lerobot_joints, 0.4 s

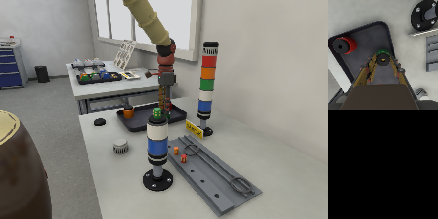R joints 3 43 26 66 1 46 31, 731 -32 66, -1 1 -100, -56 -83 0, 44. Torso joints 212. Camera 93 -549 405, 71 58 -39, 63 -77 1
{"j1.pos": 2.8, "j2.pos": 42.6, "j3.pos": 26.3, "j4.pos": 65.9, "j5.pos": 0.6, "j6.pos": 45.5, "j7.pos": 31.0, "grip.pos": 33, "t1.pos": 211.6}

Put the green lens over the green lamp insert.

{"j1.pos": 2.8, "j2.pos": 42.6, "j3.pos": 26.1, "j4.pos": 65.8, "j5.pos": 0.4, "j6.pos": 45.9, "j7.pos": 31.1, "grip.pos": 26, "t1.pos": 211.6}
